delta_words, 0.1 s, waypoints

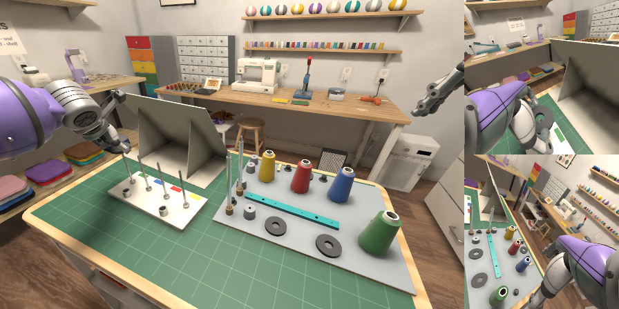R 357 113 272, 0 100 0, -19 0 98, 96, tips 15 -12 123, 21 106 124, 4 106 125, -13 107 122. L -329 282 476, 23 92 32, 81 0 -59, 32, tips 16 -15 109, 15 -79 110, 7 -45 63, -10 -44 56. Base. Camera 430, 0 54 84, 100 0 0

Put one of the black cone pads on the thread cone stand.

R right 0t500500500i500500500 L down 39 tipaway 0 close 15t501493499i501506499m500500500r500501500 B500500500
